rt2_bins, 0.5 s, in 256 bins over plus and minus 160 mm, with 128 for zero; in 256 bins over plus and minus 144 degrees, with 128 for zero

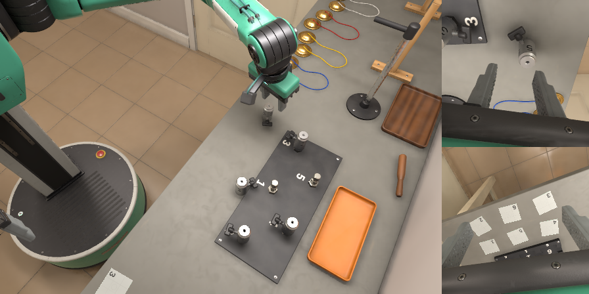R 550 -75 240, 0 0 -100, 0 100 0, 110. L 598 543 106, 1 23 -97, -100 6 0, 44. Camera 845 105 694, -36 36 -86, 72 70 -1

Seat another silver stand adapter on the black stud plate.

0 128 128 128 128 128 128 0 118 128 114 129 128 128 152
